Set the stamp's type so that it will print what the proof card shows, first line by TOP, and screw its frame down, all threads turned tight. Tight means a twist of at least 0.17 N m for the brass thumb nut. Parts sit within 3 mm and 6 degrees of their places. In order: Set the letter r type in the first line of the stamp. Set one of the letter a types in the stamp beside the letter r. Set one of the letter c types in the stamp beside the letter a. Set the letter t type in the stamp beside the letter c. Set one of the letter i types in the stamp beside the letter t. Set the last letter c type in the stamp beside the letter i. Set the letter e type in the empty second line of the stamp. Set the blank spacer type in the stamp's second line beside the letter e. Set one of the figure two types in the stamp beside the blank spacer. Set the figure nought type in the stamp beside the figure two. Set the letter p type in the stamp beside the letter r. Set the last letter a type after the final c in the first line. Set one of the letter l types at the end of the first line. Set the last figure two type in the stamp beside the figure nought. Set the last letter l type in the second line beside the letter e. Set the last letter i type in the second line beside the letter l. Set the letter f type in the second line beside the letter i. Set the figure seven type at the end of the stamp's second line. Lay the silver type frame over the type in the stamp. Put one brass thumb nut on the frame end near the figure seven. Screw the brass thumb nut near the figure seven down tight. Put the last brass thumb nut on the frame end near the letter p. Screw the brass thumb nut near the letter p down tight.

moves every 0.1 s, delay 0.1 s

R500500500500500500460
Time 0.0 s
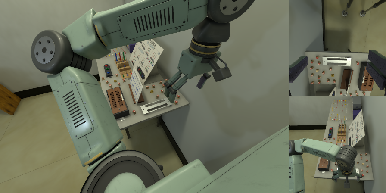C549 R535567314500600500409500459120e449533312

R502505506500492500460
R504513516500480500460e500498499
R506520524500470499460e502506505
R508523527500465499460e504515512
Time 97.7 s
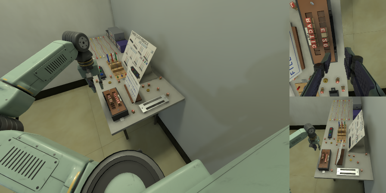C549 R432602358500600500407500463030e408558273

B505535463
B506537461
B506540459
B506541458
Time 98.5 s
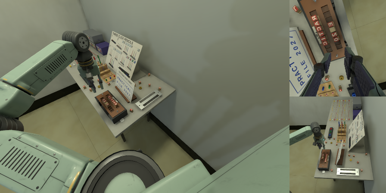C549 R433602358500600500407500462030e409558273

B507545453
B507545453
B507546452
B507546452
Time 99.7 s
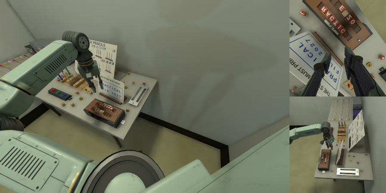C549 R433602358500600500407500463030e409558273

B505534465
B504532467
B504529470
B504527472
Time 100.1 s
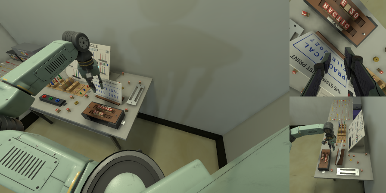C549 R433602358500600500407500463030e409558273

B503523476
B502521478
B502518481
B502515485
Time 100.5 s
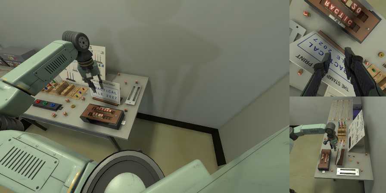C549 R433602358500600500407500463030e409558273

B502511488
B501508492
B500505494
hold
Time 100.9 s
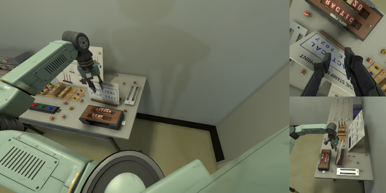C549 R433602358500600500407500463030e409558273

hold
hold
hold
R498500500
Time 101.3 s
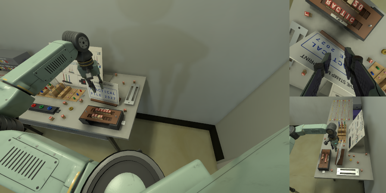C549 R433602358500600500407500463030e408558273

R486500504500499499500
R472501507500497498500
R460502510500492496500
R454504511500486495500
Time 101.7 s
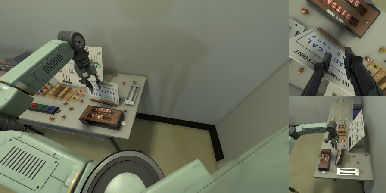C549 R427602360501600500408501461030e408559273

R458506510499480495500
R465508508498477494500
R469508508498481494500
R469509509499488494500
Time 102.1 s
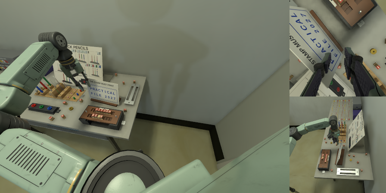C549 R409604364510599499422508438030e409562276

R469510512500494495500
R469511516500497496500
R474514520
R484519522501499500500
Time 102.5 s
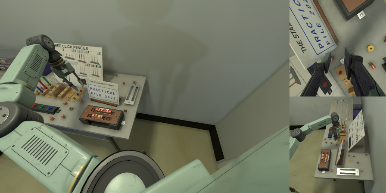C549 R396609369519598500431513429030e412565285

R496531526
R505541527
R511537523
R510527515500500501500
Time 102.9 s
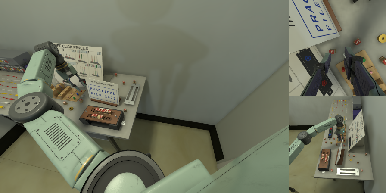C549 R393621379520598500432514428030e418571297

R507513508
R502504503
hold
hold
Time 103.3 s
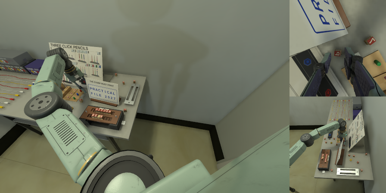C549 R396628383519598500432514428030e420574301

R500507501
R501514501500501499500
R502517501
R502514501
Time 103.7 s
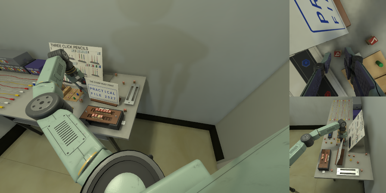C549 R396631384520598500432514428030e420576301

R502508500
R501503500
hold
R500500500500500500470
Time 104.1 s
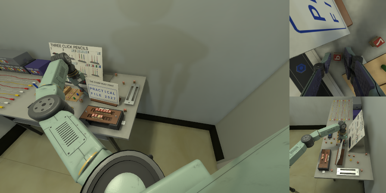C549 R396635384520598500431514429030e420578301

hold
hold
hold
hold
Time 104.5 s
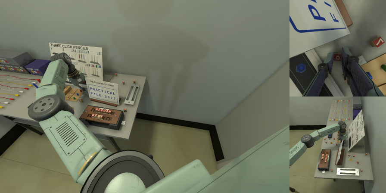C549 R396635384520598500431514429016e420578301

R500500500
hold
hold
hold
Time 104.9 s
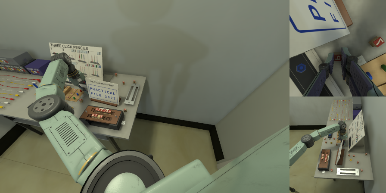C549 R396635384520598500431514429015e420578301

hold
R498490500
R496478500
R496466500
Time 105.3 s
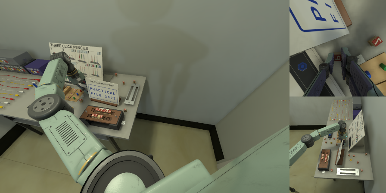C549 R396632384520598500431514429015e420577301

R499460500
R500450500
R500442500
R500444500500499500500
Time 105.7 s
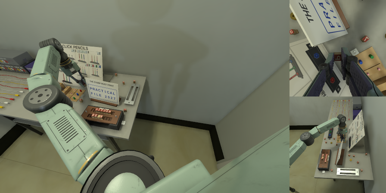C549 R395613384520598500431514429015e423568303

R501453500
R502457499499497500500
R506451495497490501500
R510446491496483502500
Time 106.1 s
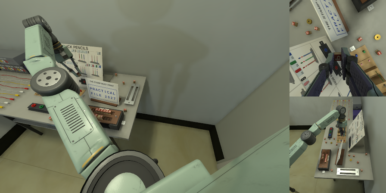C549 R396592383520598501435514426015e432557310

R512458489496479502500
R513474488496478502500
R513483487496477501500
R516485486496473501500
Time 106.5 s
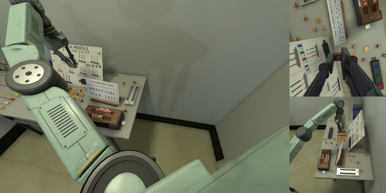C549 R401576379516599500460507409015e430548304

R520488483495466502500
R521494481495463502500
R521498481496463501500
R520501481496464501500
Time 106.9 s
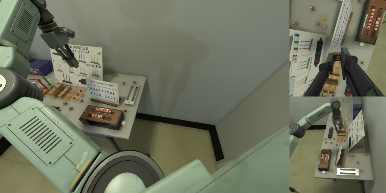C549 R409571372512599501508500400015e421544291

R521503481496462502500
R522505481496461502500
R523507480497461501500
R523510480498460501500
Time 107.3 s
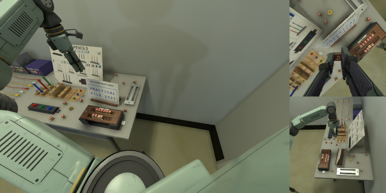C549 R418573364507600502559497420015e417541278

R522512480498459502500
R522514480498460502500e496496478
R523515480498460501500e495501481
R522517481499460501500e493506483
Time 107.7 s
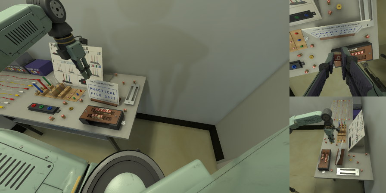C549 R428578355503600502594498466015e415537267

R522519480500460502500e491511486
R522521480500460502500e492511486
R522523481501460501500e494510489
R522524481501460501500e495509490
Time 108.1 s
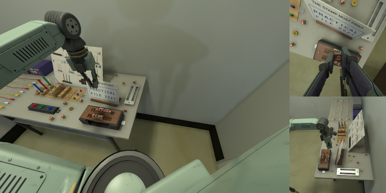C549 R437586346498600503597501524015e412541261

R522526480501460501500e496506490
R522527480502459501500e495509492
R523527480503459502500e497505493
R522528481503461502500e496510497
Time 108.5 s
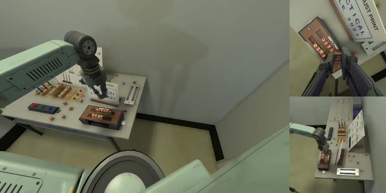C549 R447598338494600504567501574015e409545256

R522531481503461501500e496510499
R517531485503469500500e497507499
R510529490502480500500
R505520495501490500500
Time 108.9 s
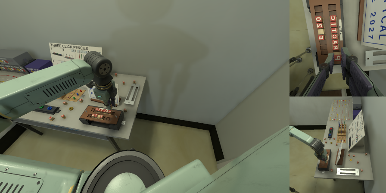C549 R455612331489599504522498598015e408548255

hold
hold
hold
hold
